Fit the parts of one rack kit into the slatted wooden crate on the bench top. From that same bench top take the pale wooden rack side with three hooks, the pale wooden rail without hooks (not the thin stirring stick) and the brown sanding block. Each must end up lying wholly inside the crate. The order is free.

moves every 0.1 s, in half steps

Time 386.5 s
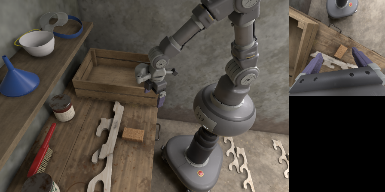C547 R519666400500600500553500415094e580550413

hold
R498502499500502500500
R495508496499504502500
R491520492498510506500
R485532484495516509500
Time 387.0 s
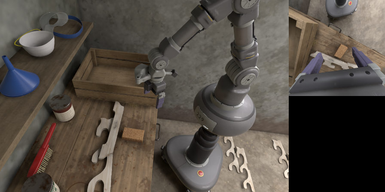C547 R518667399499600499551500414094e579551413

R477548477494526513500
R471562472491532516500
R467576468491536519500
R462584467491540522500
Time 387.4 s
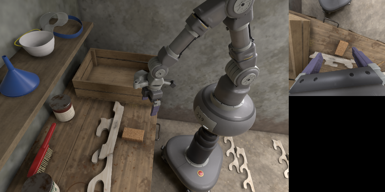C547 R513677395490599496536500407094e574554410

R462590467493540523500
R461590466494542524500
R462590467496540526500
R461590469496540526500
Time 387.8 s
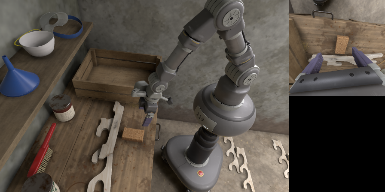C547 R508691389478597497515500401094e565561402

R463586470497540524500
R464580471500540524500
R467566474500536521500
R472554478501530520500
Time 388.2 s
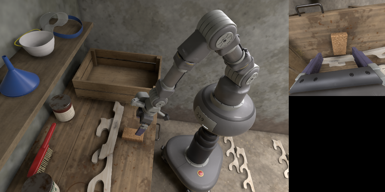C547 R503702385467595501497500400094e559571388

R479540484502522515500
R485528490501516511500
R491518492502510507500
hold
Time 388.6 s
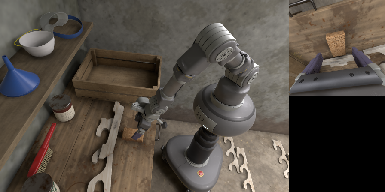C547 R500708383461592505486500401094e558577379

hold
hold
hold
R497508500
R492520501
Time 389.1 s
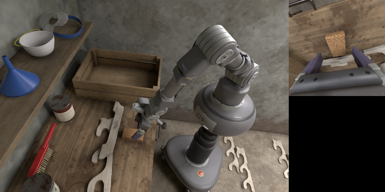C547 R500708383461592506485500401094e558578378

R485538502
R479552503
R478556504
R479554503
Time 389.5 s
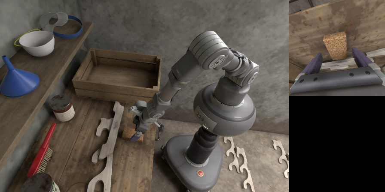C547 R497714383461592506485500401094e554584378

R485540502
R490528502
R496516502
R497506500
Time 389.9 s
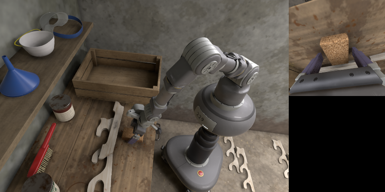C547 R495721384461592506485500401094e550588378

hold
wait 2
R500500500500500500460
R500500500500500500460
R500500500500500500460
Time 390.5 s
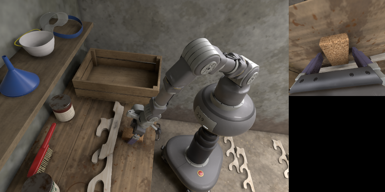C547 R494721384461592506485500401094e550589378

hold
R502498501500500500460
R502498501500500500460
R500500500500500500460
R500500500500500500490
R500498500500500500490
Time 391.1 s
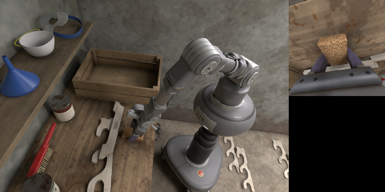C547 R494721384461592506485500401062e550589378

R500492500500500500490
R500482500
R502462501
R500440503
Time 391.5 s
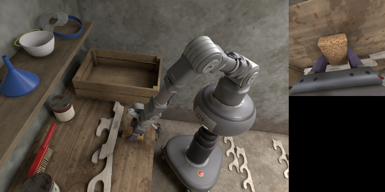C547 R494718384461592506485500401062e551587378

R500414516
R496396531
R495386551
R493384568
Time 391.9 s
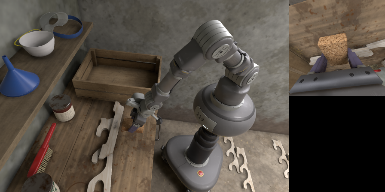C547 R494702389461592506485500401062e557576383

R490390581500498500500
R489396591
R488404596
R488412596
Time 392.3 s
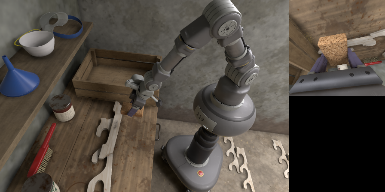C547 R492687402461592505487500401062e563564396

R491428580
R493448560
R497468534
R498484517
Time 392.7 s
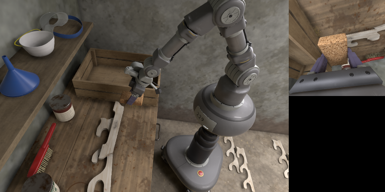C547 R491679411461592505486500401062e567559405

R500494506500500500500
hold
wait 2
R499498510
R497498524
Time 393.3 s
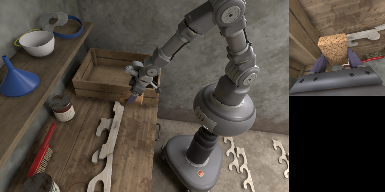C547 R491678412461592505486500401062e567559406

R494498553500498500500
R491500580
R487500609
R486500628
